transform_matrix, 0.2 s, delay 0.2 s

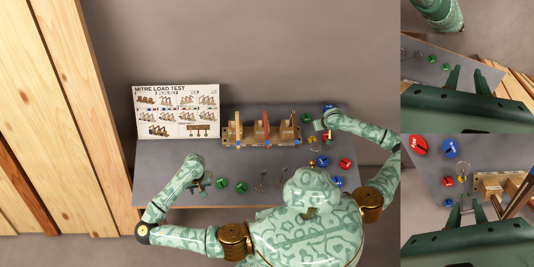R 500 -315 239, 35 -4 -94, 6 100 -2, 27. L 331 300 311, -7 1 -100, 13 99 0, 33. Base. Camera -320 385 1961, 48 -9 -87, -26 -96 -5
right matrix: -0.936 0.064 0.346 0.500 0.053 0.998 -0.040 -0.315 -0.348 -0.019 -0.937 0.239; gripper: 0.027
left matrix: -0.989 0.134 -0.069 0.331 0.134 0.991 0.008 0.300 0.070 -0.001 -0.998 0.311; gripper: 0.033
base: 0.000 0.000 0.000

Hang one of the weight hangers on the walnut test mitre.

right matrix: -0.953 0.087 0.290 0.406 0.081 0.996 -0.031 -0.240 -0.292 -0.006 -0.956 0.254; gripper: 0.022
left matrix: -0.989 0.134 -0.068 0.331 0.134 0.991 0.008 0.300 0.068 -0.001 -0.998 0.311
